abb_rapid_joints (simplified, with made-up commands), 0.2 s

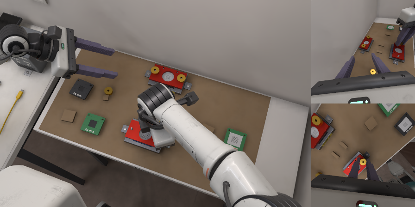R joints 122 -1 -123 85 -51 66 112, 438 34 45, 0 0 -100, -70 -72 0, 24. L joints 73 75 -66 106 -72 52 -26, 541 257 115, 49 -59 -64, -76 -64 0, 67. Torso joints 287. Camera 252 -98 844, 31 22 -92, 51 -86 -4
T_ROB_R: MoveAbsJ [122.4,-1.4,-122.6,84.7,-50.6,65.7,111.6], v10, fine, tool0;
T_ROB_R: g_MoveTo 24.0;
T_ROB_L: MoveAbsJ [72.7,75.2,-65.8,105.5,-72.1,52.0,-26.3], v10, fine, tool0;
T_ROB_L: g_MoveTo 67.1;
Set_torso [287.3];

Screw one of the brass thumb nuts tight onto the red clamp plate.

T_ROB_R: MoveAbsJ [123.6,-2.2,-124.2,84.6,-48.5,64.6,121.2], v40, fine, tool0;
T_ROB_R: g_MoveTo 12.9;
